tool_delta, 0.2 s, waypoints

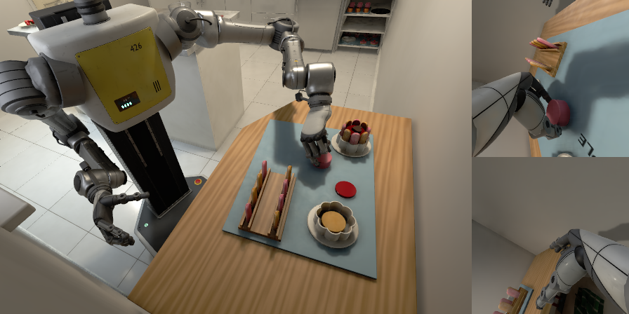R -309 514 311, 99 -4 -12, -11 6 -99, 104, tips 9 -10 133, 25 112 135, 7 113 135, -11 113 131. L 209 531 489, 38 87 -31, 61 2 79, 36, tips 12 -12 134, 16 -80 135, 7 -47 76, -11 -44 68. Base. Camera 1420, -7 72 69, 100 9 0

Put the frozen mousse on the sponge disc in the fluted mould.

R500500499500500500500 L465483463505500509485t500497500i500503500m500500500r500500501 B500500500
